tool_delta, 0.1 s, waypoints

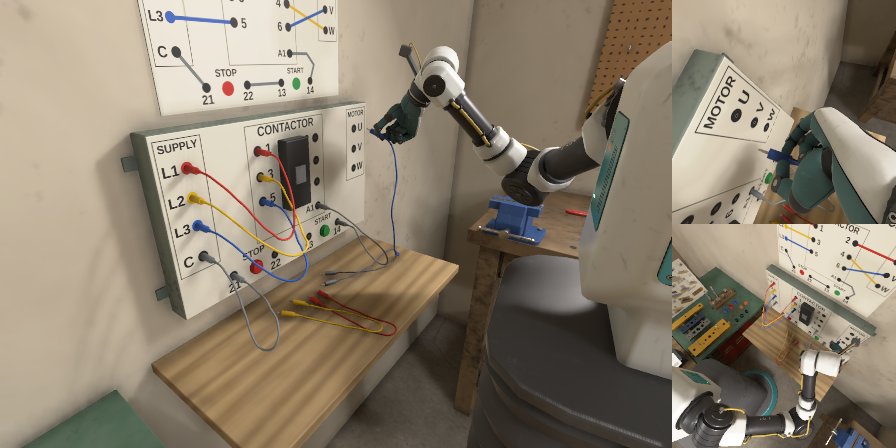R 97 174 932, -80 60 -3, 36 52 78, 1, tips 17 35 106, 19 56 108, 6 45 62, -10 43 56, -22 41 51. Base. Camera 549, -1 41 91, 100 2 0

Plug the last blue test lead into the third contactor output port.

R536443453529496494499t502515491i503486491m500499501r501499500l500500500 B500500500
